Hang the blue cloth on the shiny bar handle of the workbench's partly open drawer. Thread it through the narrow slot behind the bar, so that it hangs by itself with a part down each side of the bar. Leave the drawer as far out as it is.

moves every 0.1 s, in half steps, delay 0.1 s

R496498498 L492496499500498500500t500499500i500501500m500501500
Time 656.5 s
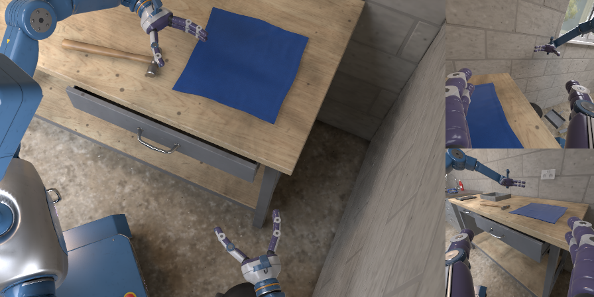C567 R518845344472506596596498528126t500425646i512574647m488574647e467791272 L474836463564506423424492436126t500575645i512426647m488426647e378797457

L491498508503498503500t500488500i500512500m500512500
L493504504507502502500
L496512501513504503500t500489500i500511500m500511500
R497498497 L497520503517506504500t500492499i500510499m500510499
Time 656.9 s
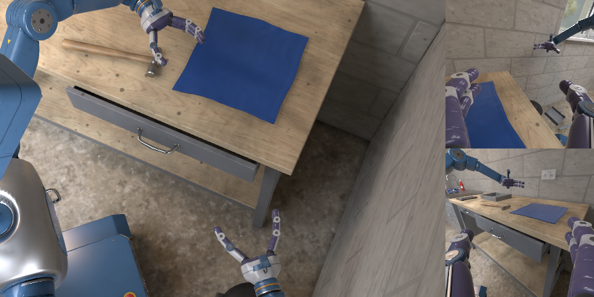C567 R519845344472507596596498528126t500425646i512574647m488574647e467791272 L474837464563510423423493436111t500565646i512437647m488437647e378797457

L495526504524510506500t500494500i500511500m500511500
L494530502528514505500t500494500i500511500m500511500
L494534502532514507500t500494500i500512500m500512500
L494538502533514509500t500493500i500512500m500512500
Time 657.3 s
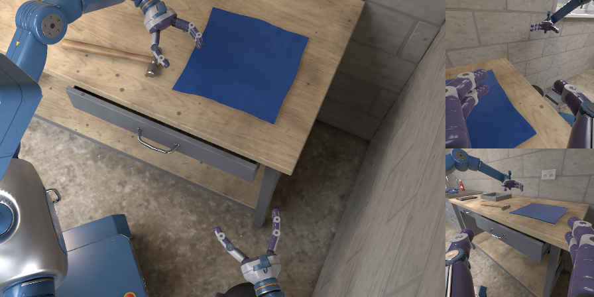C567 R519845344472507596596498528126t500425646i512574647m488574647e467791272 L474844465556526421418501443091t500557646i512449647m488449647e384799456

L496538501532514507500t500492500i500512500m500512500
L496542501532514507500t500492500i500512500m500512500
L496550498532514507500t500491500i500505500m500505500
L496556495534514506500t500491500i500505500m500505500
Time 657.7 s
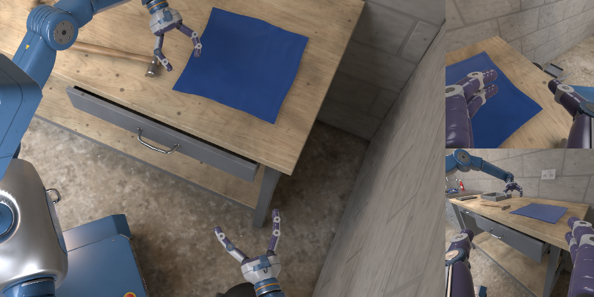C567 R519845344472507596596498528126t500425646i512574647m488574647e467791272 L474854466545547424412509454069t500548646i512462647m488462647e391800453

L496562493531512506500t500491500i500504500m500504500
L498564488525510505500t500490500
L497556490518506506500t500497499i500504499m500504499
L495540491513504503500t500489498i500510498m500510498
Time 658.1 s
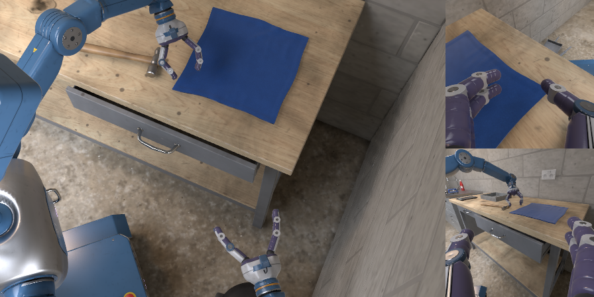C567 R519845344472507596596498528126t500425646i512574647m488574647e467791272 L475868465535563431407514465054t500537646i512466647m488466647e396802451

L494522492508502501500t500497500i500503500m500503500
Lt500491499i500505500m500505500
Lt500502501i500495501m500495501
hold
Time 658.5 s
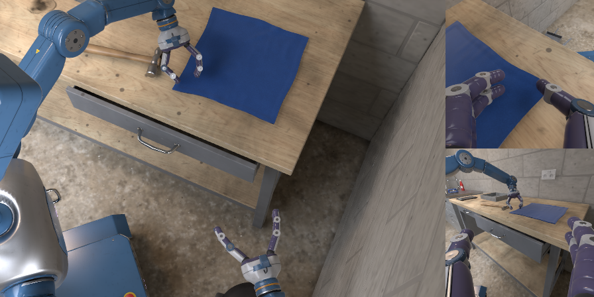C567 R519845344472507596596498528126t500425646i512574647m488574647e467791272 L476873464533567433406515468042t500531645i512472646m488472646e398802450

hold
hold
hold
L490496498
hold
